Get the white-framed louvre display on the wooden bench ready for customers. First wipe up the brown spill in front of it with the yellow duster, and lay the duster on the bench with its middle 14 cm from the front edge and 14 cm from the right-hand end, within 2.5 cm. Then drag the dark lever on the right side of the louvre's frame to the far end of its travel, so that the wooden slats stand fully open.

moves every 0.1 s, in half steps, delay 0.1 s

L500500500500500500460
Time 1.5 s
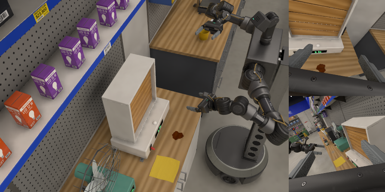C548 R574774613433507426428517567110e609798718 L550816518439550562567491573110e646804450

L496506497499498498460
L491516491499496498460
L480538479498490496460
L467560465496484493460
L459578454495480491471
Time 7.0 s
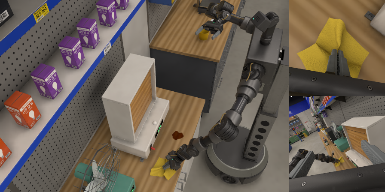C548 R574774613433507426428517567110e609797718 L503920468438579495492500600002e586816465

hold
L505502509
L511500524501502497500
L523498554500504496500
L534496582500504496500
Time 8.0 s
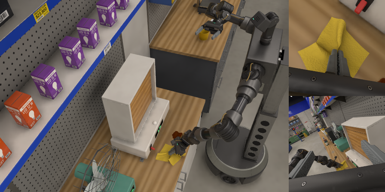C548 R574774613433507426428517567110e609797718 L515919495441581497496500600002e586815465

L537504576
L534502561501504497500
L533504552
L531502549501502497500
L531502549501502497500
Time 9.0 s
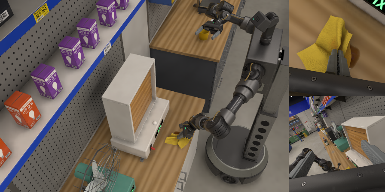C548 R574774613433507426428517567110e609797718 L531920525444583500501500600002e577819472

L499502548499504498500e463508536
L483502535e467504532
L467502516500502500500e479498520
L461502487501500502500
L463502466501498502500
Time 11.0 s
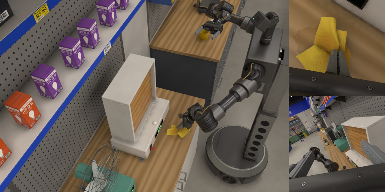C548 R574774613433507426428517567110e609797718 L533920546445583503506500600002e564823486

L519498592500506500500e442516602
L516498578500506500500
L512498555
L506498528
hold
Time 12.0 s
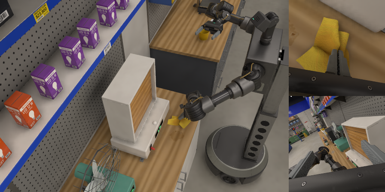C548 R574774613433507426428517567110e609797718 L537919565446584506510500600002e552827509

L501500486
L502502467
L504502441500496500500
L504500420500494500500
L503500414500494500500
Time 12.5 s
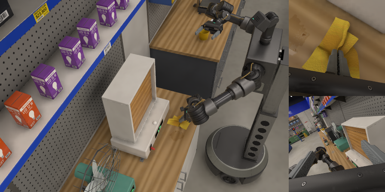C548 R574774613433507426428517567110e609797718 L537920557446584504508500600002e555826501

L500502420500496500500
L496502434500496500500
L492502445500496500500
L487504452500496500500e528486464
L486504453e527484469
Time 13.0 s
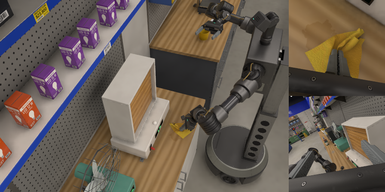C548 R574774613433507426428517567110e609797718 L536920539446584502504500600002e568823482

L478502455500498500500
L472502461499498503500
L463504479
L460502497
L464502518
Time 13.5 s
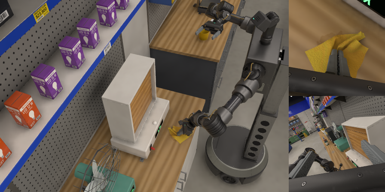C548 R574774613433507426428517567110e609797718 L530920530445583502503500600002e573820476

L473504533500502500500
L490502544
L504502548500504500500
L514502554
L519502556502504499500
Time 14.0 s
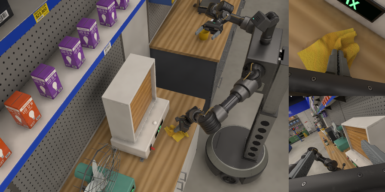C548 R574774613433507426428517567110e609797718 L526920539444583502504500600002e567822482

L525500562501504497500e463510550
L527498570501504497500e457510563
L531498581499506498500e450514580
L531498586499506498500
L526498572500506500500
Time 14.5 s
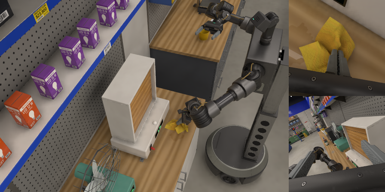C548 R574774613433507426428517567110e609797718 L533919556445584505508500600002e558825495

L518498549500504500500
L510498526
hold
hold
hold
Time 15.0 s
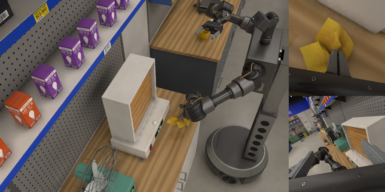C548 R574774613433507426428517567110e609797718 L536919565446584506511500599002e552828508

hold
L505500513
L509500529500502500500
L516500555500504500500
L523500574500506500500e473512601
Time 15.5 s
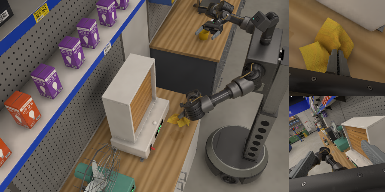C548 R574774613433507426428517567110e609797718 L537919568446584506511500599002e551828511

L525500587498506501500
L526500589498506501500e475504630
L524500576500506500500e487492617
L520500562e490484599
L514502542500504500500e497484573
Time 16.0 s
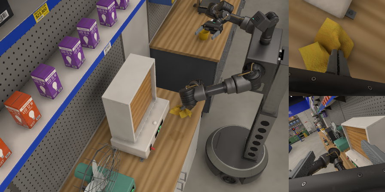C548 R574774614433507426428517567110e609797718 L543919589446584509517500599002e545830539

L507502526500502500540e498486547
L503500510500500500540
L502500504500500500540
L500500500500502500540
L500500500500500500530
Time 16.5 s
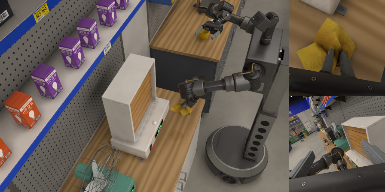C548 R574774613433507426428517567110e609797718 L544920594446583510518500598023e545827550

hold
hold
hold
hold
hold
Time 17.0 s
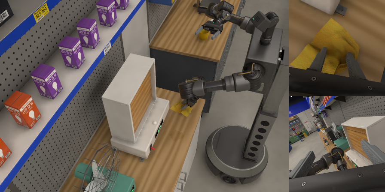C548 R574774613433507426428517567110e609797718 L544920594446583510517500598046e545827550

hold
hold
L498484501
L495466503500496500500e496462525
L482442508499492503500e493422554
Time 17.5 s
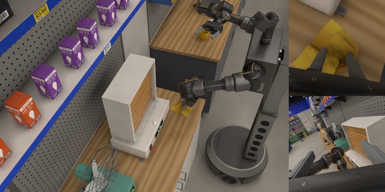C548 R574774613433507426428517567110e609797718 L544918594446583510517500599046e545827550

L466426512498486505490e499392573
L445418521498480508460e502392565
L429420528498474508460e508398557
L419420531499472510460e511414542
L416420530499472510471e512428530
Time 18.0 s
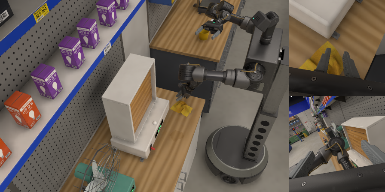C548 R574774613433507426428517567110e609797718 L532899598440580500501501600022e544804564

L418422529499474510500e514442529
L419422531499474510500e520432537
L419422531499472510500e523442542
L420420533499472510500e522458540
L421424530499474510500e520472537
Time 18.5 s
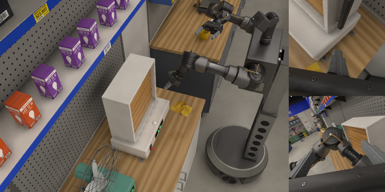C548 R574774613433507426428517567110e609797718 L511879606436575484477502597000e548787573

L424428528500476509500
L438442520500480509500
L459460516499486507500
L480480509
hold
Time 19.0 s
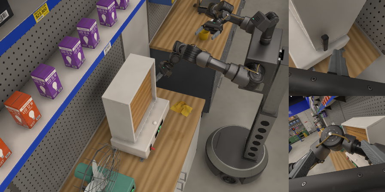C548 R574774613433507426428517567110e609797718 L495865612435571472461500592000e553783582

hold
L501500497500500500500
hold
L500500500
L493502499500498500500
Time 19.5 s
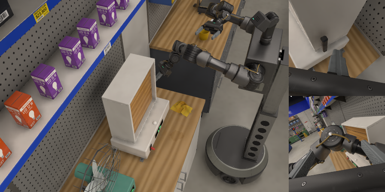C548 R574774613433507426428517567110e609797718 L495865611435571472460500592000e553783583

L482504492499494503500
L468508483499490503500
L455510477497488504500
L454510475497488504500
L462512473499492503500
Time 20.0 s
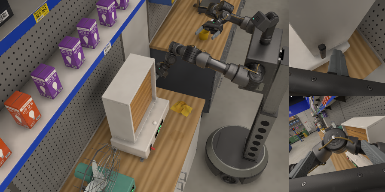C548 R574774613433507426428517567110e609797718 L488866608436569466454500589000e553786584

L478508473499496503500
L499506473
L517500477
L528494480
L535492481
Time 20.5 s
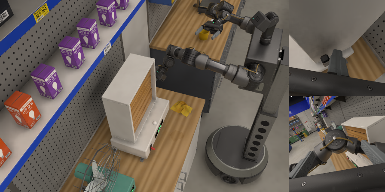C548 R574774613433507426428517567110e609797718 L486868602436568464451500587000e551789582

L540494481
L542498481e502474487
L544504480e507470496
L542510481e506480503
L539518483e504490503
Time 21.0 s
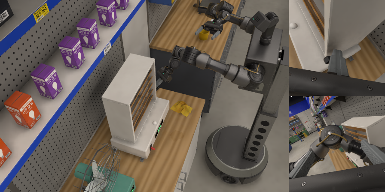C548 R574774613433507426428517567110e609797718 L496868597436568464452500588000e551783578

L533526486e505496509
L530532488e505502513
L526536490e501512511
L520536491e497522506
L515532494e497522506
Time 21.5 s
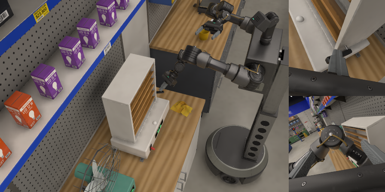C548 R574774613433507426428517567110e609797718 L504875594436568464452500587000e552783580

L510524497
L505514497
hold
hold
L502510499
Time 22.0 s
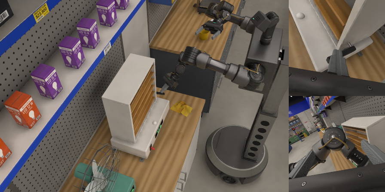C548 R574774613433507426428517567110e609797718 L505878594435567464451500587000e551785581

hold
L504508500
L506500499
L515486499502502495540
L534468495503508494540
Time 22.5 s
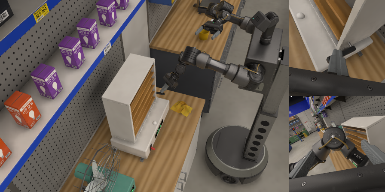C548 R574775613433507426428517567110e609797718 L506878594435567464452500588000e552785581

L552450487503516494540e505434463
L571448479503526489540e516412462
L581454474504532486540e517410452
L587458471505536484540e516420438
L585462472503534485540
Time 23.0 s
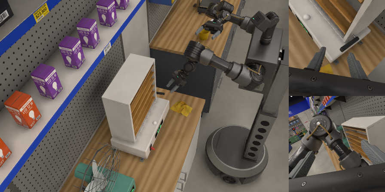C548 R574774613433507426428517567110e609797718 L522867590436574479470500595059e554769572

L567470477502526487540
L544478485502518492529
L521490493502510495500
hold
L501500502
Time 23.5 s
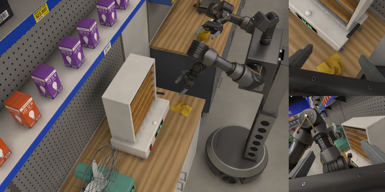C548 R574774613433507426428517567110e609797718 L534861585439579492487500599110e556759561

hold
hold
hold
hold
hold
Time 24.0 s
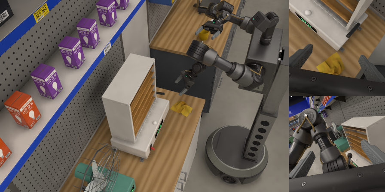C548 R574774613433507426428517567110e609797718 L534861585439579492487500599110e556758560

hold
hold
hold
hold
hold
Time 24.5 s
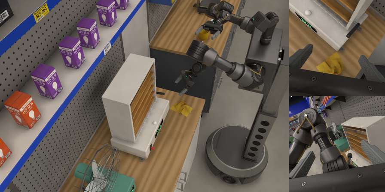C548 R574774613433507426428517567110e609797718 L534861585439579492487500599110e556758560

hold
hold
hold
hold
hold
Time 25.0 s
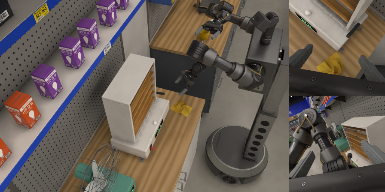C548 R574774613433507426428517567110e609797718 L534861585439579492487500599110e556758560

done
